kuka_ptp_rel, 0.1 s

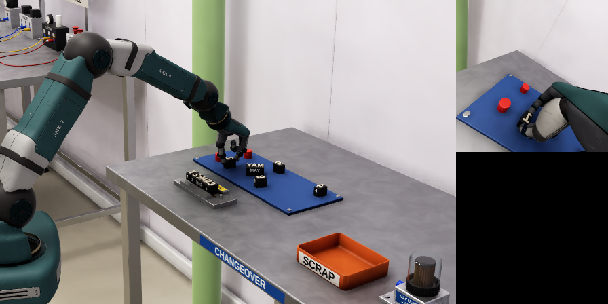R joints -32 32 89 21 19, 608 367 35, -6 19 -98, 96 29 0, 13, tips 15 27 124, 15 66 125, 6 44 67. Torso joints 480. Camera 161 -1451 736, 22 91 -34, 97 -23 2

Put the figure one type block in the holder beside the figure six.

PTP_REL {A1 -0.27, A2 0.42, A3 -1.06, A4 1.05, A5 -5.13}
GRIP(0.0)
